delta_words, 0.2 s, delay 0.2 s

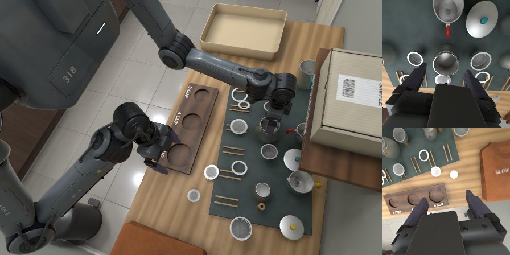R -155 673 244, 23 97 -9, -34 0 -94, 94. L 206 832 429, 0 100 0, -34 0 -94, 94. Base. Camera 970, -12 89 44, 99 13 0

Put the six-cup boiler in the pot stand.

R right 0 L left 1 down 20 away 1 tipaway 0 B500500500
